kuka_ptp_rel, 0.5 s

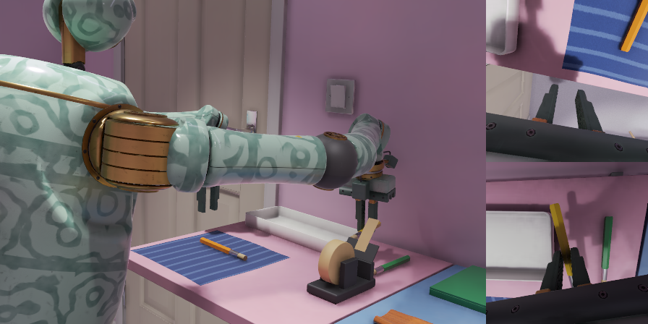R joints 97 22 -78 52 110 -105 49, 697 -215 70, 12 3 -99, 22 -98 0, 14. L joints 94 34 -81 96 121 -117 11, 542 152 61, 0 1 -100, -100 -1 0, 28. Torso joints 214. Base. Camera -295 -891 414, 66 73 -18, 74 -67 3

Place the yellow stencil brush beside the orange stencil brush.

R: PTP_REL {A1 -1.07, A2 3.67, A3 -1.72, A4 21.93, A5 3.43, A6 -1.83, A7 -1.18}
R: GRIP(0.0)
L: PTP_REL {A1 -0.34, A2 -0.05, A3 0.02, A4 -0.19, A5 -0.31, A6 0.17, A7 -0.25}
SET_torso({t1 1.7})
